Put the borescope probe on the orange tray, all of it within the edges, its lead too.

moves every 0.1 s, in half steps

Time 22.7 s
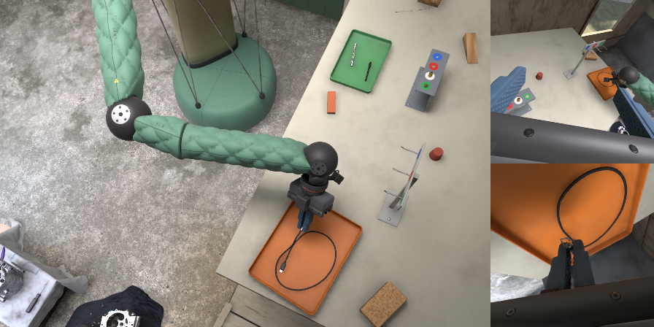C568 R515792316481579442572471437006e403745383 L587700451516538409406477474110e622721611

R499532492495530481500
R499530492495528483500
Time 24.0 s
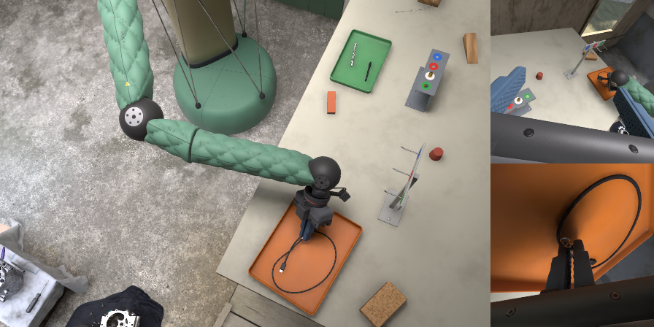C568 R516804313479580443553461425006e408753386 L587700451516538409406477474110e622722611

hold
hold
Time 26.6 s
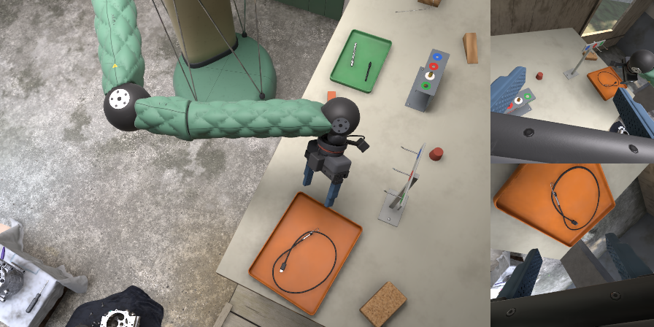C568 R523763331479580443553460425080e409725379 L587700451516538409406477474110e622722610

hold
hold
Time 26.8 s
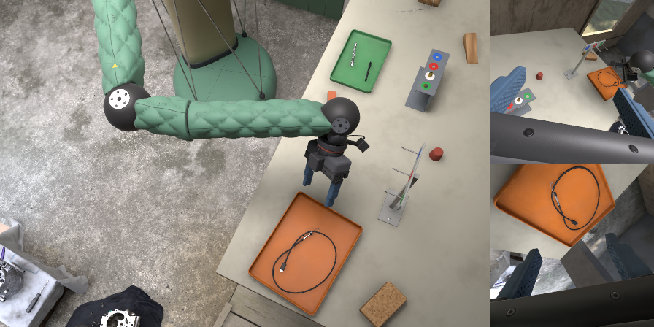C568 R523763331479580443553460425080e409725379 L587700451516538409406477474110e622722611

hold
hold
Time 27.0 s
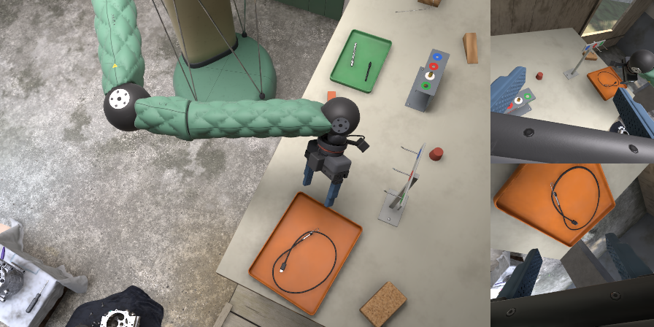C568 R523763331479580443553460425080e409725379 L587700451516538409406477474110e622722611

hold
hold
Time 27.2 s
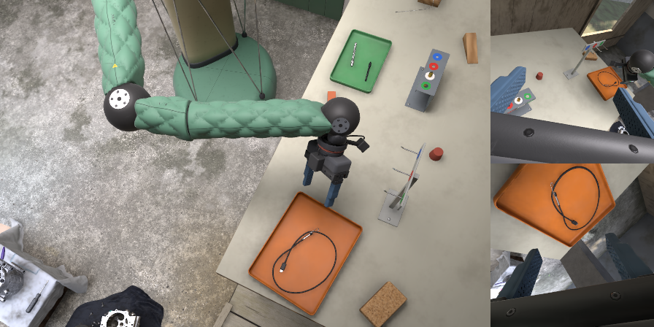C568 R523763331479580443553460425080e409725379 L587700451516538409406477474110e622722611

hold
hold
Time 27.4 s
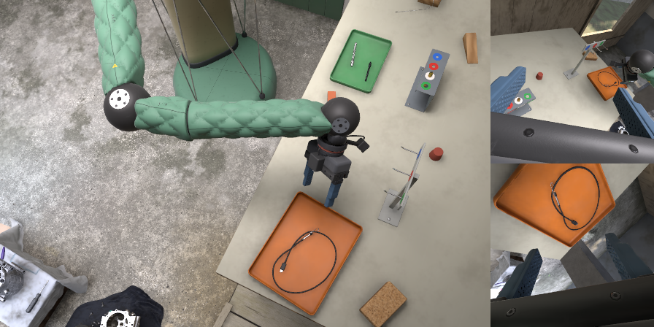C568 R523763331479580443553460425080e409725379 L587700451516538409406477474110e622722611

hold
hold
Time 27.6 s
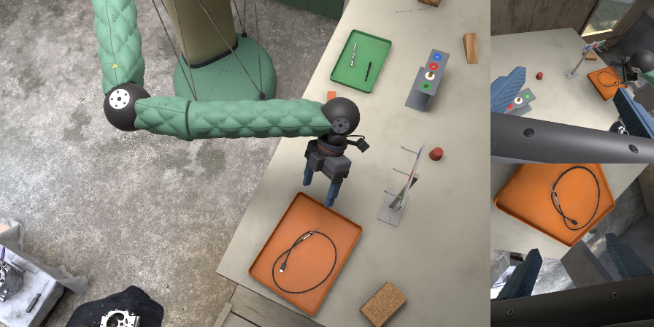C568 R523763331479580443553460425080e409725379 L587700451516538409406477474110e622722611

done
